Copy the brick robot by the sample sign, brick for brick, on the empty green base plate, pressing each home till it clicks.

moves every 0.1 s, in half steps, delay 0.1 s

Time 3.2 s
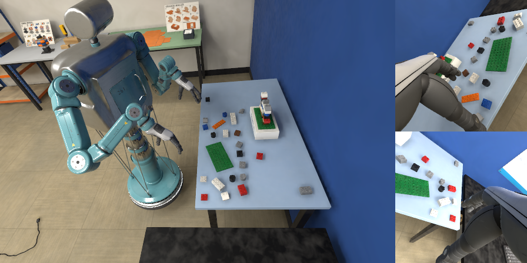C545 R451673400500600500591500459096t515488623i521606624m504606625e372653372 L471671485500600500409500541096t515512623i521394624m504394625e423677534

hold
R499496496t500506501i500494501m500494500
R497488489t500511501i500489501m500488500
R490468468500496500500t500511501i500488501m500488500
R480444443500494500500t500512500i500488500m500488500
R471432417500492500500t500512500i500489500m500488500
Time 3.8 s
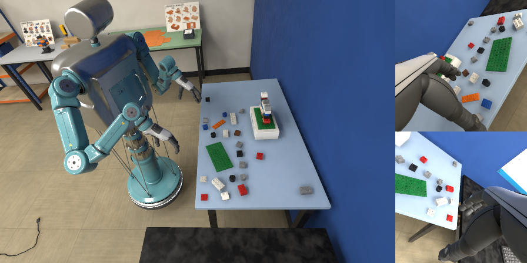C545 R449667394500600500592500461077t515500624i521592626m504593625e370649367 L471671485500600500409500541096t515512623i521394624m504394625e423677534

R465436401500490500500t500512500i500489500m500488500
R461454392500490500500t500507500i500495500m500493500
R462480388500490500500t500509500i500496500m500498500
R464502395500490500500t500501500m500498500
R467514408500490500500t500503500i500496500m500496500
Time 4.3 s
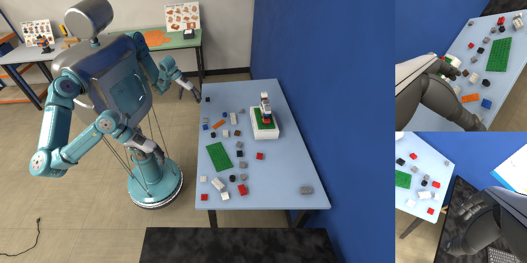C545 R439657367500600500595500470053t515514624i521581626m504583625e349635357 L471671485500600500409500541096t515512623i521394624m504394625e423677534

R477516434t500508499i500494499m500495499
R488512461500496500500t501519497i500488498m500493498
R494506484t500502500i500498500m500498500
Rt500494501i500503501m500501501
R500502500i500506501
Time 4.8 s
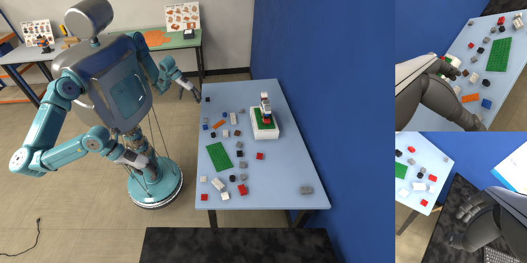C545 R435660357500600500596500474041t515521624i521575625m504577625e342630356 L471671485500600500409500541096t515512623i521394624m504394625e423677534

hold
hold
B501499501
B504495504
B510489509
B518481515
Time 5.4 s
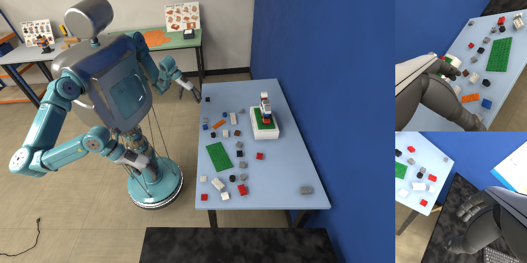C545 R438660356500600500597500475048t515515625i521578625m504578625e345630353 L472671484500600500408500540096t515512623i521394624m504394625e423677532

B525473521
B532467526
B537462530
B541458534
B543455537
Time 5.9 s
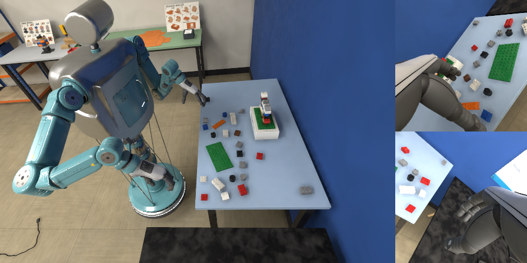C545 R457660341500600500599500483048t515515625i521578625m504578625e368630327 L480671471500600500405500531096t515512623i521394624m504394625e427677513

R501500498 B545454538
B546453538
B546453538
B544455537
B540459534
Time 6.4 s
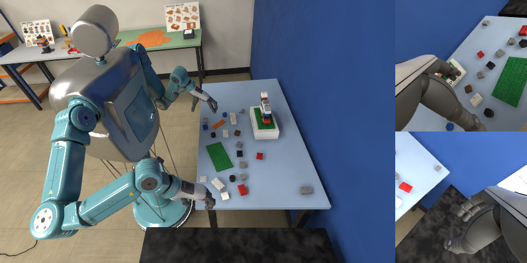C545 R492660322500600500600500498048t515515625i521578625m504578625e405630295 L495671454500600500401500517096t515512623i521394624m504394625e436677488

B536463530
B531468526
B525473521
B518480516
B511488510
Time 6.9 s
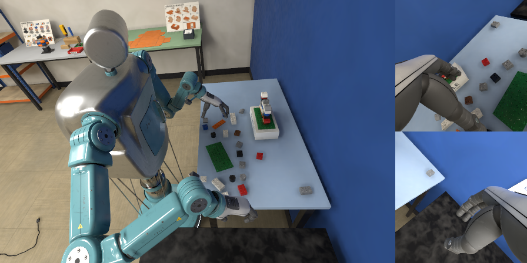C545 R517660311500600500600500508048t515515625i521578625m504578625e430630278 L506671443500600500400500507096t515512623i521394624m504394625e444677473

R497498503498500499500
hold
hold
hold
hold
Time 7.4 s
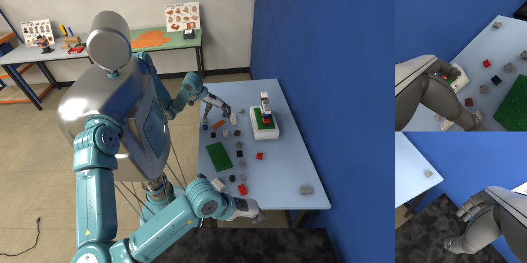C545 R519660311500600500600500509048t515515625i521578625m504578625e432630277 L507671443500600500400500506096t515512623i521394624m504394625e444677472

hold
hold
L499504504t500498501i500502501m500503500
L498512508500496500500t500492501i500508501m500508500e494500523
L495532519500492500500t500489501i500511501m500512500e473500545
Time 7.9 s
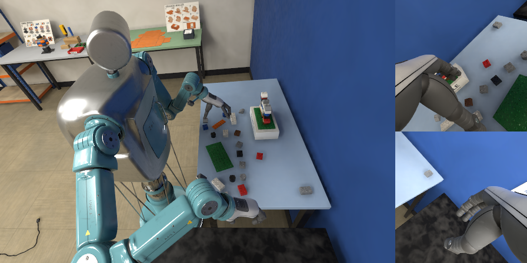C545 R519660311500600500600500509048t515515625i521578625m504578625e432630277 L507672443500600500400500505096t515511623i521396625m504395625e443677474

L492554531500488500500t500488500i500513500m500512500e446504545
L489576541500484500500t500488500i500511500m500512500e421504539
L488588544500482500500t500488500i500511500m500512500
L487594546500480500500t500487500i500512500m500512500
L488596551501480498500t500495500i500502500m500501500
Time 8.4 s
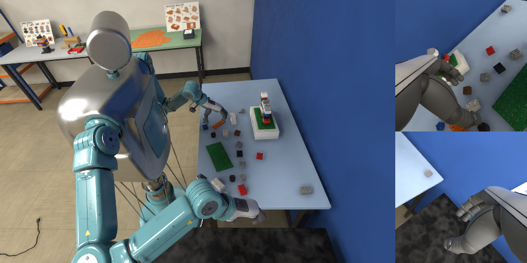C545 R519660311500600500600500509048t515515625i521578625m504578625e432630277 L505689452499600500400499492063t515492624i521415626m504414625e425677484

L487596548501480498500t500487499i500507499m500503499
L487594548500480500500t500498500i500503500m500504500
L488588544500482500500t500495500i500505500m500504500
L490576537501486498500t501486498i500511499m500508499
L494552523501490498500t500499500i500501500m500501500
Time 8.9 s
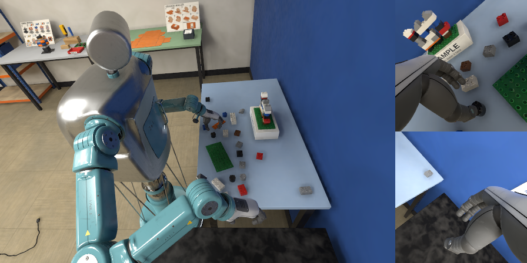C545 R519660311500600500600500509048t515515625i521578625m504578625e432630277 L502714465499600500403499475046t515483624i521423625m504420625e410675486

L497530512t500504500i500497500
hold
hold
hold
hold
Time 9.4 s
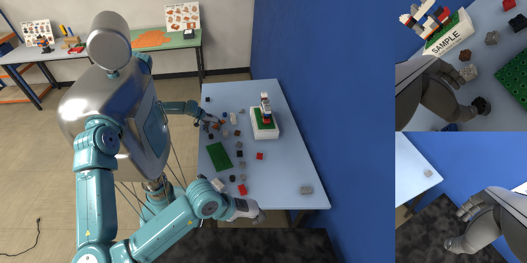C545 R519660311500600500600500509048t515515625i521578625m504578625e432630277 L501719467500600500404500472047t515484624i521422625m504422625e409675486

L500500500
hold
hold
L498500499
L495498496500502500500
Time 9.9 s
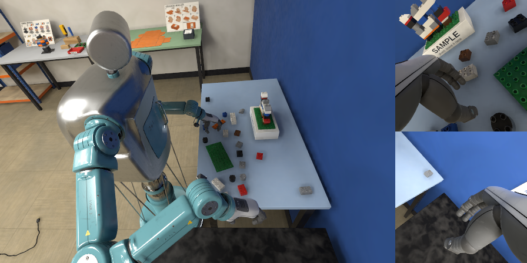C545 R519660311500600500600500509048t515515625i521578625m504578625e432630277 L501719467500600500404500472047t515484624i521422625m504422625e409675486

L488496491500506500500
L475492479500516500500
L459492468500526500500
L450498462500532500500
L452508462499530502500e473480532
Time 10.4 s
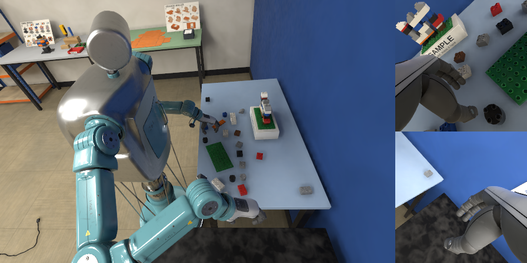C545 R519660311500600500600500509048t515515625i521578625m504578625e432630277 L495718462500600500401500486047t515484624i521422625m504421625e403672490

L466528472499522502500e484486522
L481544486500512500500t500499500i500502500m500502500
L491542495t500496500m500501500
L499528498t500498500m500502500
L501514498t500496500i500505500m500505500
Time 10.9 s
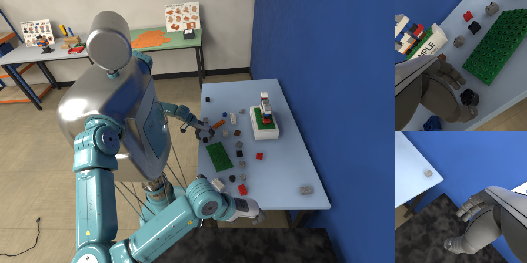C545 R519660311500600500600500509048t515515625i521578625m504578625e432630277 L488726457500600500400500500044t515482624i521423625m504423625e400670492

Lt500496500
Li500505500m500505500
Lt500497500i500504500m500505500
Lt499497500i500504500m500505500
Li500504500m500505500
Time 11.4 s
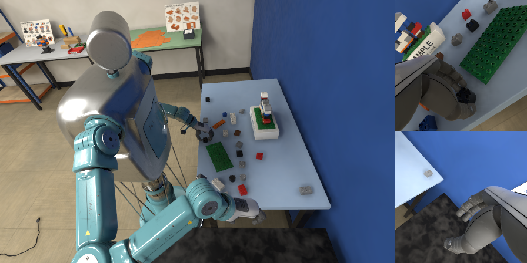C545 R519660311500600500600500509048t515515625i521578625m504578625e432630277 L488727457500600500400500499033t516478624i521429625m504430625e400670492

Lt500497500i500504500m500505500
Lt500497500i500504500m500505500
Lt500501500i500504500m500499500
Li500504500m500499500
Lt500496499i500502499m500502499
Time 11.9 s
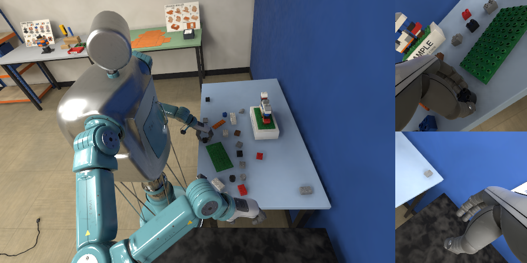C545 R519660311500600500600500509048t515515625i521578625m504578625e432630277 L488727457500600500400500499028t515477624i521435625m504433625e400670492

Lt501486497i500506498m500506498
Lt501484497i500506498
Lt501488498
L502492501t501487497i499507498m500505498
L507480498t501484496i499509497m500506498
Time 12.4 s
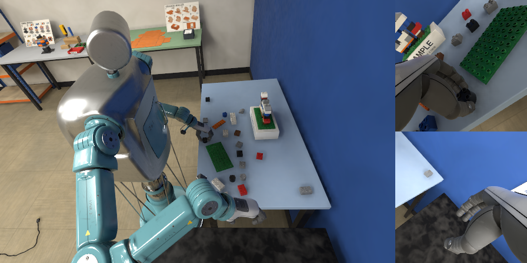C545 R519660311500600500600500509048t515515625i521578625m504578625e432630277 L488727457500600500400500499025t515475624i521436625m504434625e400670492

L528462487500496500500
L551452472500494500500i500510497m500507498
L578462449500490500500
L594480428500484500500e612536439
L588492412499482502500e625524453
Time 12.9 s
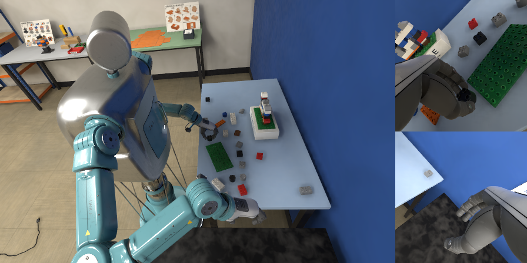C545 R519660311500600500600500509048t515515625i521578625m504578625e432630277 L501718449500600500400500493024t515475624i521436625m503435625e416677482

L569496405500482500500t501483496m501507498e615512457
L543498396500482500500t501480495i499511497e597504450
L520502389500482500500t502478493i499513496m501508497e581496445
L500514394500484500500t502477493m501509497e562492448
L486524407501486498500e534494445
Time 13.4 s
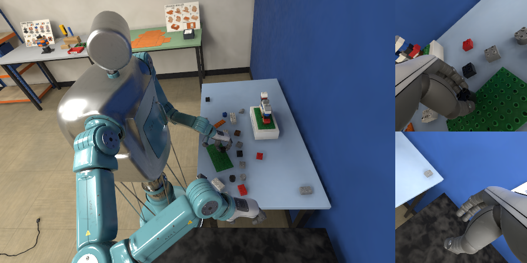C545 R519660311500600500600500509048t515515625i521578625m504578625e432630277 L514718423499600500403499477024t515474624i521436625m504434626e441678468

L484524438m500510496
L489518466498496499500
L495510486
Lt501484496i499509497m501507497
Lt501485496
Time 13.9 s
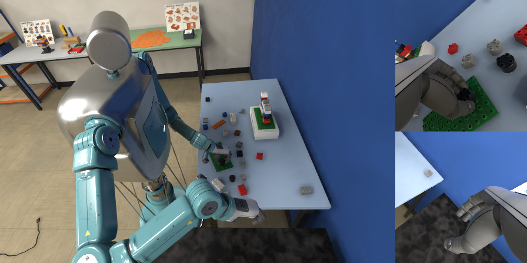C545 R519660311500600500600500509048t515515625i521578625m504578625e432630277 L511722411500600500404500471023t515474624i521436625m504435625e441677462

hold
hold
L500504500501504502500
L502506501503506503500
L502506501503506503500
